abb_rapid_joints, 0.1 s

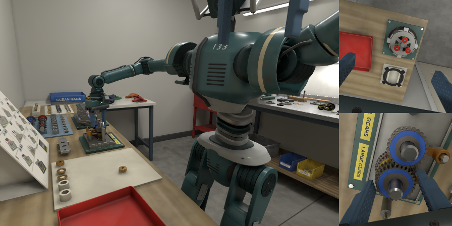R joints 53 87 -68 99 86 -75 72, 367 -498 91, 0 0 -100, 86 51 0, 58. L joints 5 126 29 117 -42 98 -141, 289 300 433, 0 0 -100, 0 100 0, 110. Torso joints 476. Base. Camera 564 515 379, -50 -83 -23, -86 51 3
T_ROB_R: MoveAbsJ [52.5,87.3,-68.2,99.0,85.6,-74.9,71.5], vmax, fine, tool0;
T_ROB_R: g_MoveTo 58.4;
T_ROB_L: MoveAbsJ [4.8,125.6,28.9,117.3,-42.5,98.5,-140.9], vmax, fine, tool0;
T_ROB_L: g_MoveTo 110.0;
Set_torso [476.0];
Set_base [0.0,0.0,0.0];

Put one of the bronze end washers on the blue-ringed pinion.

T_ROB_R: MoveAbsJ [52.8,87.6,-67.9,99.2,85.9,-75.4,71.4], vmax, fine, tool0;
T_ROB_R: g_MoveTo 66.4;
Set_base [0.0,0.1,0.0];
